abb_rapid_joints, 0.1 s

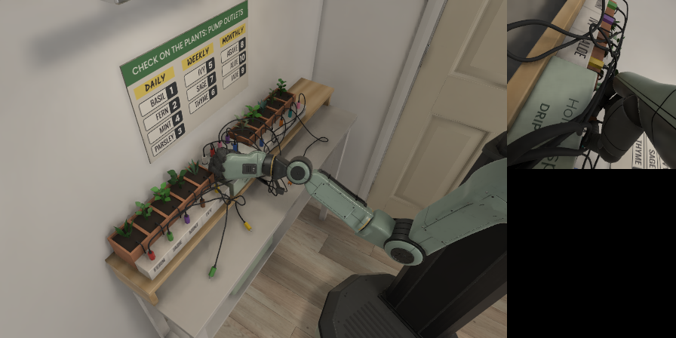R joints 65 12 101 34 -30 -105, 410 -621 181, 8 -98 -20, 98 4 19, 0, tips 19 42 128, 25 67 131, 8 54 76, -13 52 67. Torso joints 580. Base. Camera 733 48 884, -39 -57 -72, -83 56 0
MoveAbsJ [65.3,11.7,101.2,33.7,-30.2,-104.8], vmax, fine, tool0;
g_MoveTo 0.0;
Set_thumb [19.4,42.1,127.7];
Set_index [24.7,67.3,131.3];
Set_middle [8.1,54.1,76.0];
Set_ring [-13.3,51.6,67.0];
Set_torso [580.0];
Set_base [0.0,0.0,0.0];

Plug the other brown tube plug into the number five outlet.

MoveAbsJ [65.3,11.5,100.0,34.6,-29.4,-106.1], vmax, fine, tool0;
Set_thumb [24.5,60.4,118.6];
Set_index [28.4,48.7,120.3];
Set_middle [8.1,53.7,76.3];
